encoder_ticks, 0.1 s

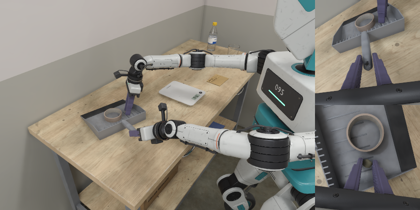R joints 79 33 -66 53 -111 85 -168, 669 -321 20, 24 2 -97, 8 -100 0, 24. L joints 99 9 -120 74 -100 12 -166, 643 -122 48, 50 -65 -57, -86 -45 -25, 26. Torso joints 303. Camera 667 609 703, -13 -81 -58, -99 15 1
2946,2423,1295,2654,783,3012,137,24,3172,2152,684,2895,906,2185,156,26,303

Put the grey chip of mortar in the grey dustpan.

2945,2424,1296,2654,783,3011,137,40,3172,2150,684,2894,892,2187,163,0,303
